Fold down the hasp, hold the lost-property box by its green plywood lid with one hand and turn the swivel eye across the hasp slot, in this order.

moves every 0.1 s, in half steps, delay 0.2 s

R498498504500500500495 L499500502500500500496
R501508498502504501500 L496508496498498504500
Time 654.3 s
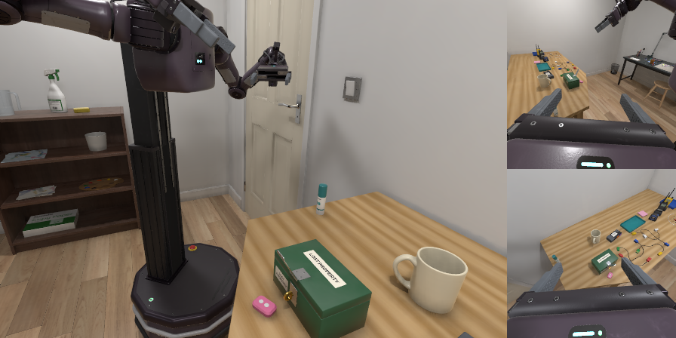C521 R486490381576563486485495401110e364465413 L512511498481524405402502520110e479527615

R507522490505508503483 L495518484496494507487
R517542479511514505500 L494536468495490515500
R524560470514520507470 L490554453493484523478
R530572463518526509500 L490564444491480527500
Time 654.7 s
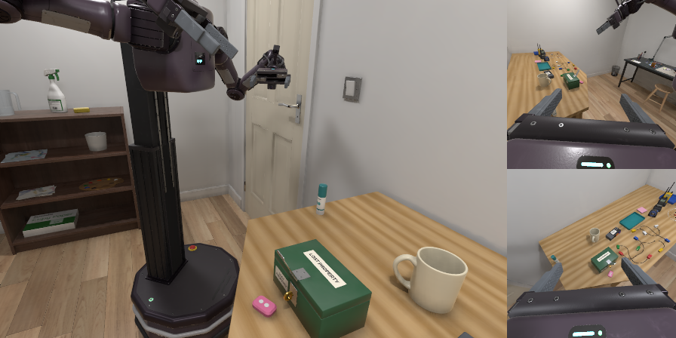C521 R488495378574566484480499402098e366464410 L511516494484521403401496516097e476530612

R530576462518528509484 L489568441489480526491
R530578463518528509500 L487570442489480526500
R530578463520528510487 L487570442490480529490e432538448
R530576463519528512500 L488570443490480529500
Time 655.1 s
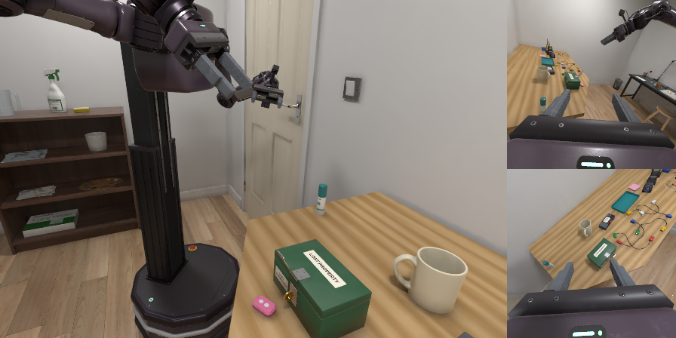C521 R495512370565573480460511409068e377463400 L509531481495511401403476502078e463539604

R531578464517528511487 L489570441490480529491
R531578464518528509500 L490570444490478529500
R530576466518528509488 L490570444490478529490
R530576466518528509500 L488572443490480529500
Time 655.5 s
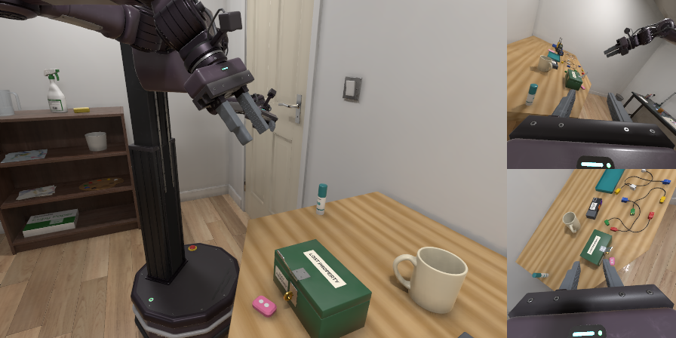C521 R502529361555581479441520422042e391467390 L507547467509504400411455490059e450545592

R530576466520528510487 L488572443488480528491e455512430
R530576466519528512500 L490570444488480528500e456508427
R530576466517528511491 L490572444490480529491
R530574468518526509500 L489570445491480527500
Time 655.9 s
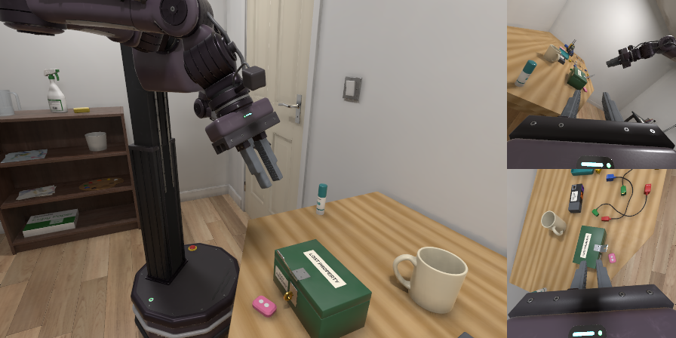C521 R509547352544588481424525440017e407476384 L504563454523500403425436483040e439547578

R529570470516526508495 L490568448491480527497
R523556476513522509500 L490554457493484523500
R515538483509516504500 L494538472495490515500
R508518493504508502500 L496520487498494508500
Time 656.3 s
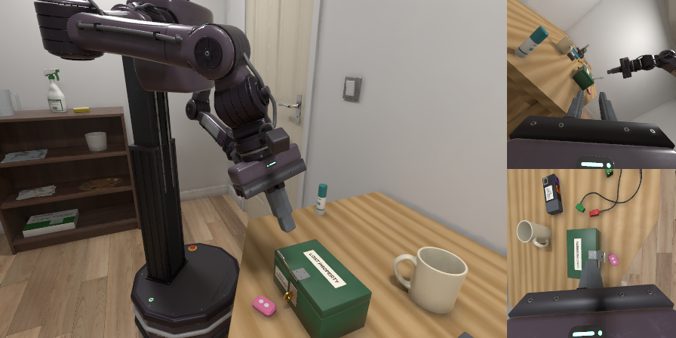C521 R516563345534593486413526458000e424485382 L502577442536499407442421478028e435547564

R500504500 L496506498
R498496504500500500500
hold
hold
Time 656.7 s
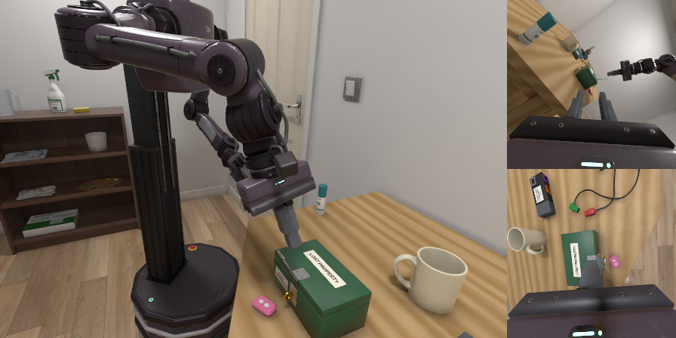C521 R517565344533593487411526462000e427486383 L502580440539500408446419477028e435547561

hold
hold
R498496504
R498494504
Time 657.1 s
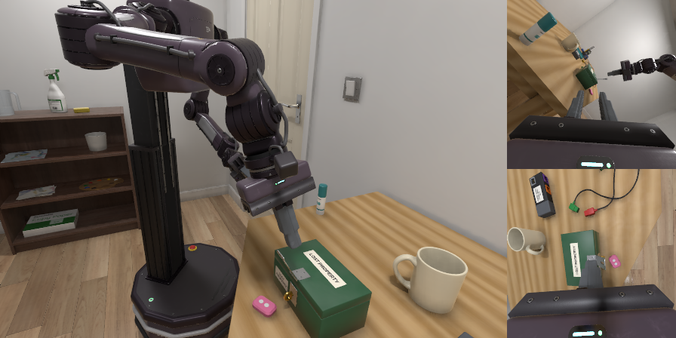C521 R517566344533593487411526462000e427486383 L502580440539500408446419477028e435547561

hold
hold
R498502504 L501498503
R498516504e509500500
R500534504
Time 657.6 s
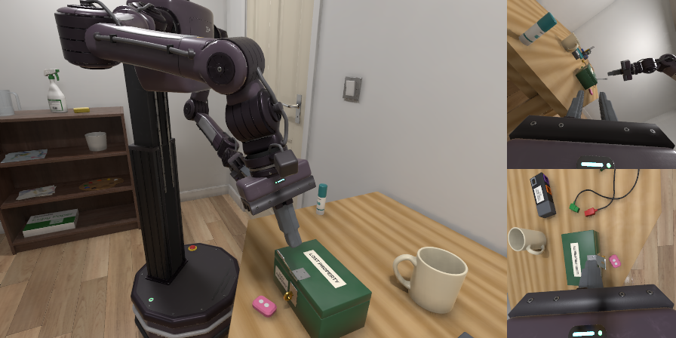C521 R517565344533593487411526462000e427486383 L502580440539500408446419477028e435547561

R497548501
R489558499
R476552495
R469544491
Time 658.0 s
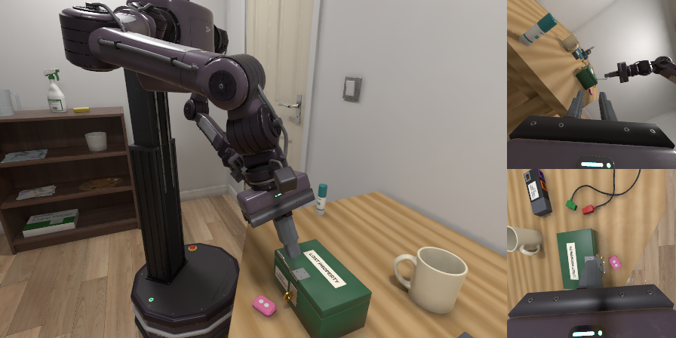C521 R517574344533594487411526462000e429489383 L502580440539500408446419477028e435547561

R479542494
R493542501
R508534506
R515526510
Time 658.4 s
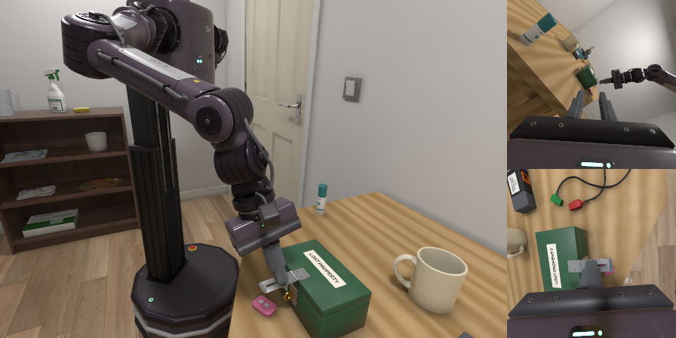C521 R512585342533593487411526462000e428491384 L502580440539500408446419477028e435547561

R517518511
R513510509
R508502506
hold
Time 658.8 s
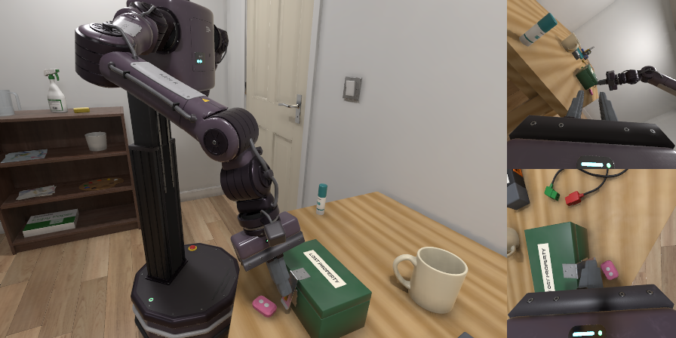C521 R515591343533594487411526462000e432494385 L502580440539500408446419477028e435547561

hold
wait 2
R500496504
hold
hold
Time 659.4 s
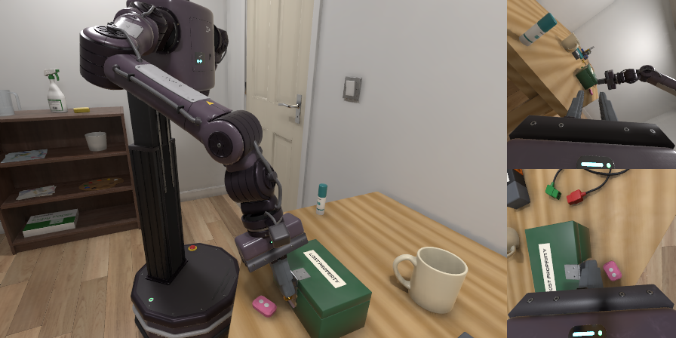C521 R516591344533593487411526462000e433495385 L502580440539500408446419477028e435547561

R498498504
hold
R496494503
R491480500
R487460498
R494438504499500502500
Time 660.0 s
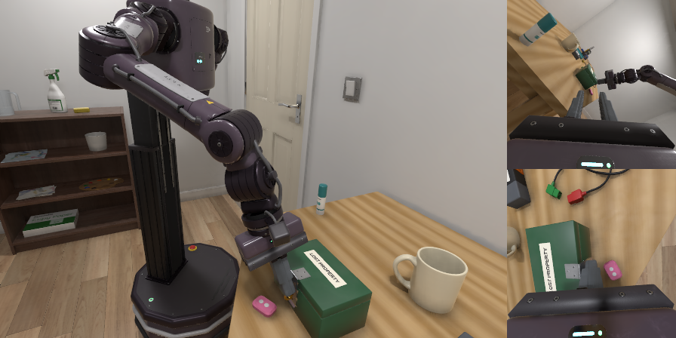C521 R516590344533593487411526462000e431494384 L502580440539500408446419477028e435547561

R503426513496500504540
R513444527490500506540
R521476539484502510540
R524496546481502511540
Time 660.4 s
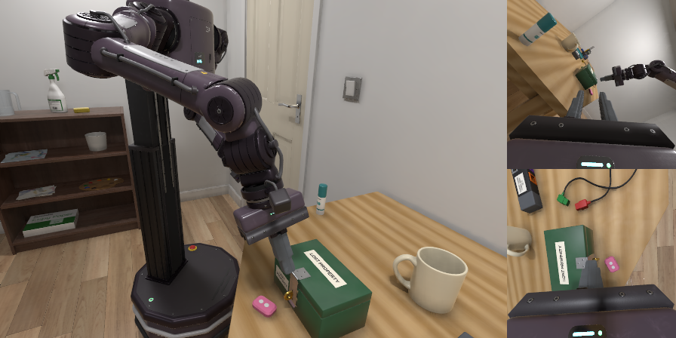C521 R516577346531594483411522461000e428489383 L502580440539500408446419477028e435547561

R524500546481502511540
R520502544483502512540
R521500542483502512540
R521498539484500510540
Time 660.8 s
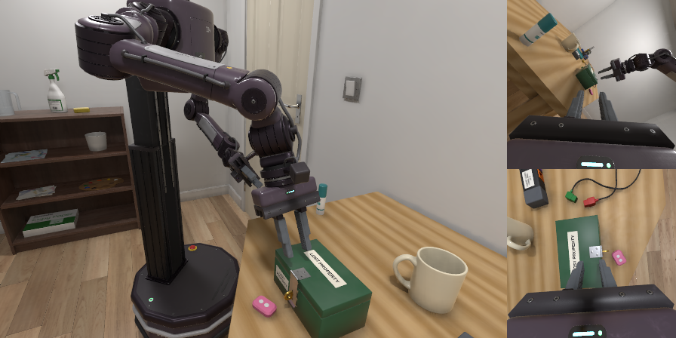C521 R522577355522593470409509461042e435491384 L502580440539500408446419477028e435547561

R517498533486500506540
R508500520491500504539
hold
hold
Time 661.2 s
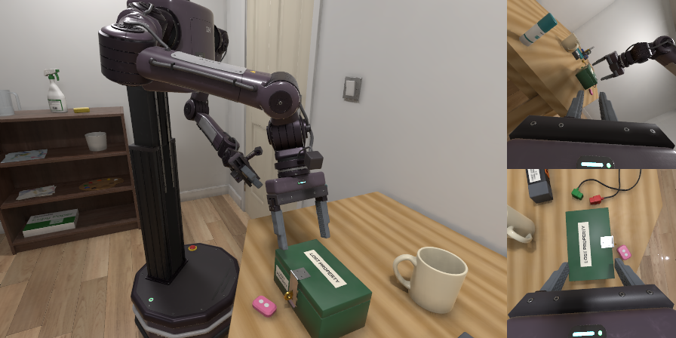C521 R526577362517590461408500460100e442494386 L502580440539500408446419477028e435547561

hold
hold
hold
R502510496500502500500
R504526491
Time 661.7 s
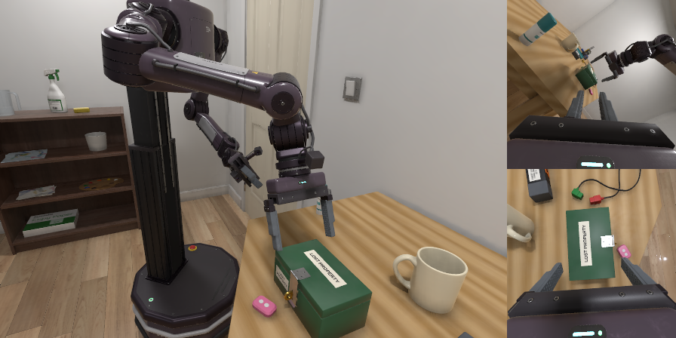C521 R525577361517591461408500460110e442494386 L502580440539500408446419477028e435547561

R505534489
R506532487
R505528489501500498500
R504524493
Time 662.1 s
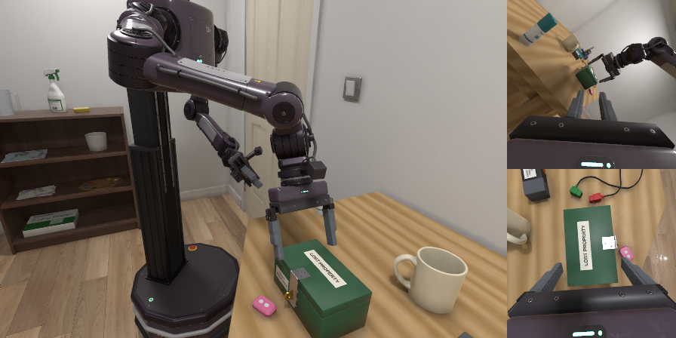C521 R527583359516591461408499461110e444496388 L502580440539500408446419477028e435547561

R500512496
hold
R498498504500500500500
R498498504500500500478
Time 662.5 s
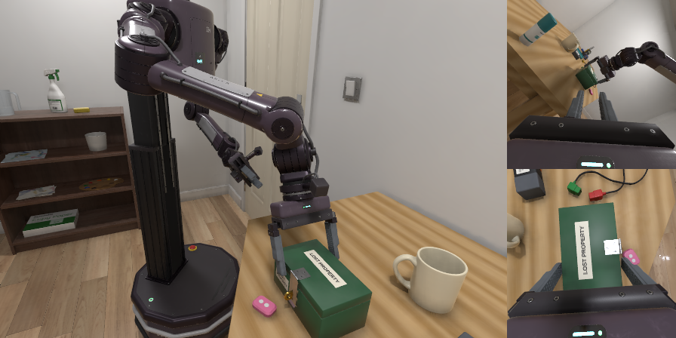C521 R527588357516591461408500461110e445497388 L502580440539500408446419477028e435547561

hold
hold
hold
hold
hold
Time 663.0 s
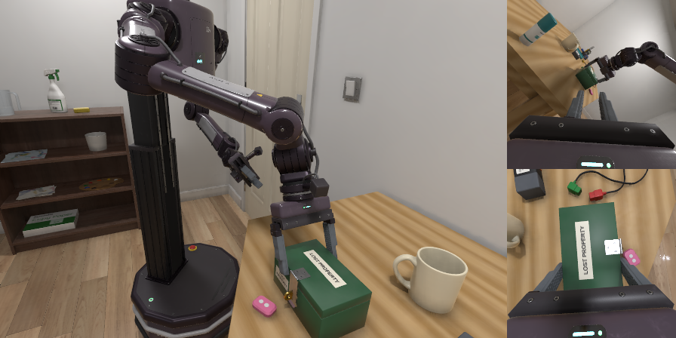C521 R528588357517591461408500461100e445498388 L502580440539500408446419477028e435547561

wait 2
R499480502 L498498504498500504500
R498460504500502500500e503482495 L498498504496500507500
R498444517498512499500 L498498504493500514500
R495444533498522499500 L498498504490500520500
R495460547500528500500 L498498504487500527500
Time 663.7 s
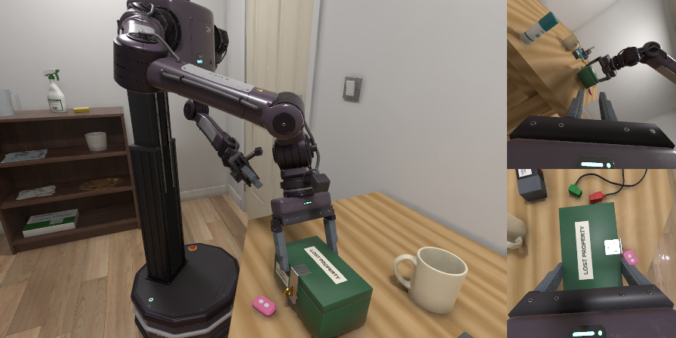C521 R527583357516591461407500463100e445495388 L502580440539500408449417478028e434547560

R493478555499534502500 L497500501485500535500e501498494
R494488557499536502500 L499500502482500540500
R494490557498536499500e544502520 L499498502479500546500e504500497
R494492557498536499500e549480518 L498498504479500550500e506502501
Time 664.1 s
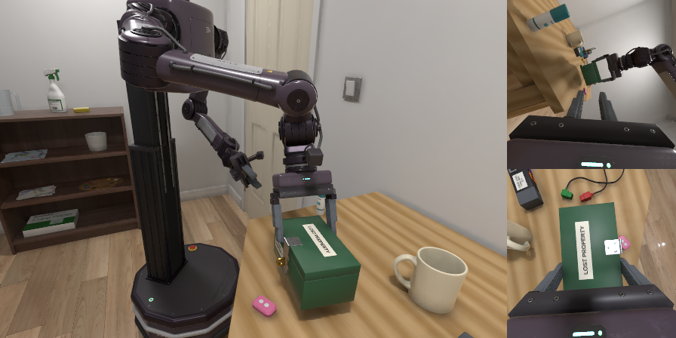C521 R526576367506591459401500485100e452496390 L502580440539500408470405488028e433547559

R493492559500534500500e558452518 L498498504478500552500e503500499
R492490556500534500500e563438522 L498498504474500556500e501500494
R489490553499536502500e560440528 L499498502472500560500e503500495
R487492552499538502500e557450533 L499500502473500563500e505502498
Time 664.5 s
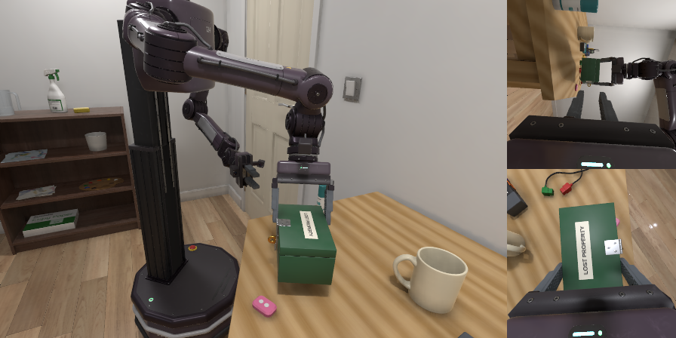C521 R525575379495591459401500512100e463487394 L502580440539500408508400504028e433547559

R489492553498536499500e553460538 L497498501473500563500e504502500
R491492554498536499500e546468537 L496498503473500563500e503500499
R489492553499536502500e543474539 L498498504473500563500e504502500
R489494553499536502500e541478539 L498498504473500558500
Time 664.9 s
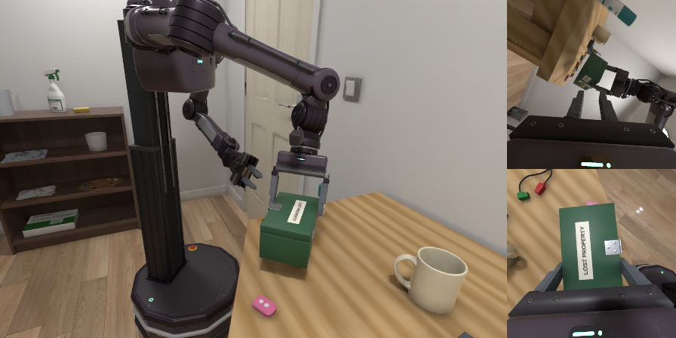C521 R523574391484591462408500539100e473477400 L502580440539500408553418522028e433547560

R490494551498536499500e536484536 L499498502474500556500e504500496
R490494551498536499500e530488533 L499498502476500553500e507502499
R488496550500536500500e527492531 L499500502478500547500e508502502
R487498552499534502500e525494530 L497500501480500544500
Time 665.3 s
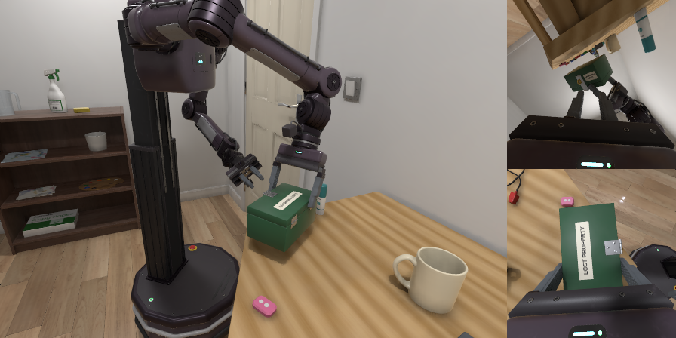C521 R521574401474591467423500563100e480473407 L502580440539500408582455535028e434547559

R489496553499534502500e521498529 L498498504483500538500e502500496
R489496553500536500500e517500524 L498498504487500531500e506506505
R489496548500536500500e513500518 L498498504490500524500
R492496543500530500500e512496520 L497496501492502516500e503500495
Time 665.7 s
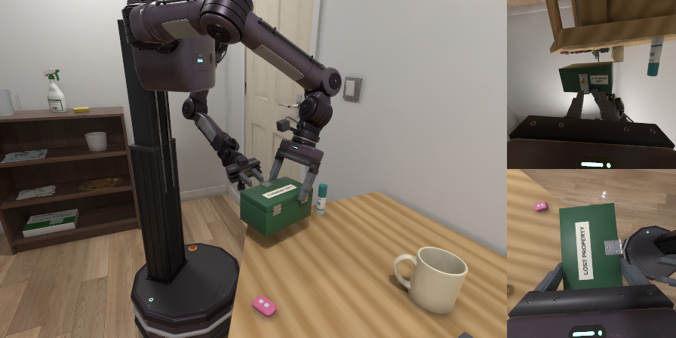C521 R519574412465591476443500582100e484472412 L502580440539500408591488539028e434547560

R492498534500522500500e511496519 L499498502496500509500
R495496520499512502500e509498513 L501498503498500504500e499506497
Re508496511
R498496504
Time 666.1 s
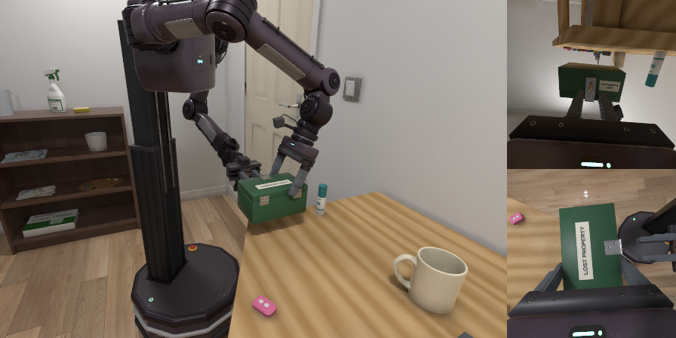C521 R518574421461591484461500592100e486471415 L502580440539500408592500539028e433547559

hold
hold
hold
L496498503
